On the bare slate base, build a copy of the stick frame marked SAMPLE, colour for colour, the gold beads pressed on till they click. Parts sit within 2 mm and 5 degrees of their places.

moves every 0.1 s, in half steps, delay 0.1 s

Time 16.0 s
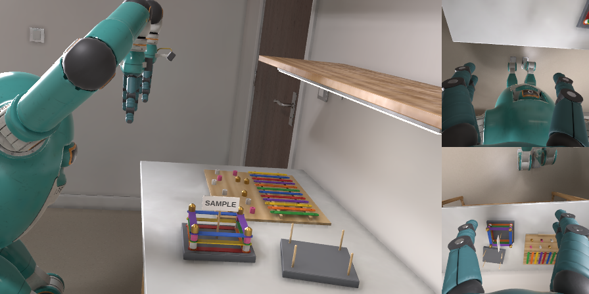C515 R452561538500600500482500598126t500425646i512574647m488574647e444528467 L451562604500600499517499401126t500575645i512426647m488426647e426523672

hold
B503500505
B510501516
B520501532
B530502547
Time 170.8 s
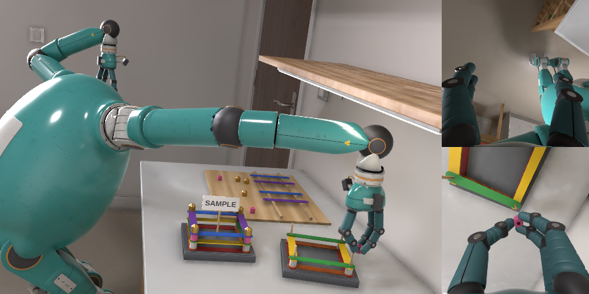C515 R590613487504600502593495537002t500491645i512512646m488507645e514558504 L401580708500600500557500418126t500575645i512426647m488426647e335558711

R490508517506500499500
R493508509m500500501
R498512504
R500514500
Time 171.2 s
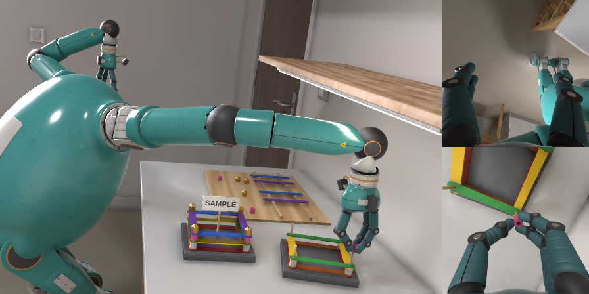C515 R588615490505600506593493537002t500491645i512512646m488507646e511557501 L401580708500600500557500418126t500575645i512426647m488426647e335558711

R500522500
R500530500
R500530500
R500526500
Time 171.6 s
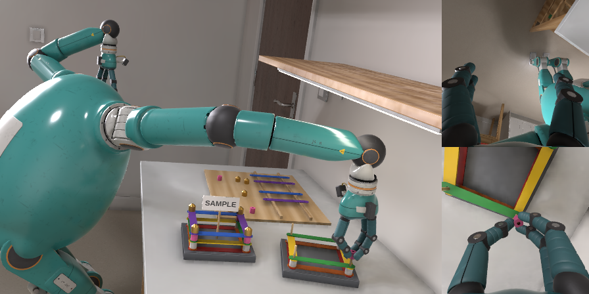C515 R588619490505600506593493537002t500491645i512512646m488507646e511558501 L401580708500600500557500418126t500575645i512426647m488426647e335558711

R500516500
hold
hold
hold
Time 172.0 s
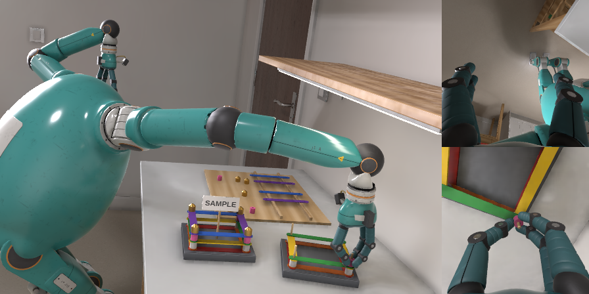C515 R588623490505600506593493537002t500491645i512512646m488507646e511558501 L401580708500600500557500418126t500575645i512426647m488426647e335558711

Rt500503499i500495498
Rt500499500i500499500
Rt500498500i500502500m500502500
Rt500497500i500503500m500503500
Rt500497499i500503499m500505500
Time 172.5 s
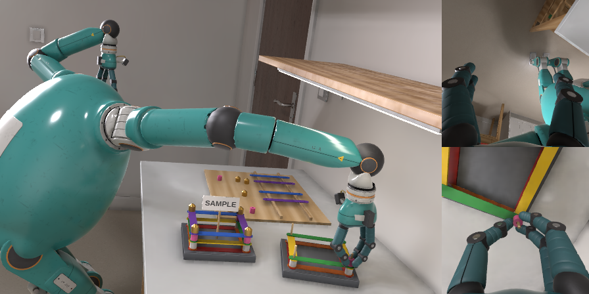C515 R588623490505600506593493537005t500489645i512515647m488508646e511558501 L401580708500600500557500418126t500575645i512426647m488426647e335558711

Rt500494500i500506499m500510500
Rt500494500i500506500m500511500
Ri500504500m500508500
Ri500499500m500503500
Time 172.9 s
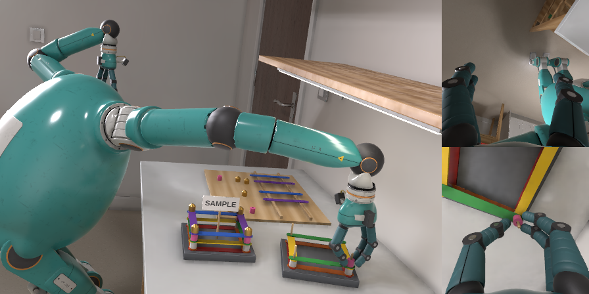C515 R588623490505600506593493537018t500483645i512520646m488517646e511558501 L401580708500600500557500418126t500575645i512426647m488426647e335558711

hold
Rm500499500
hold
R500492500
R500478500
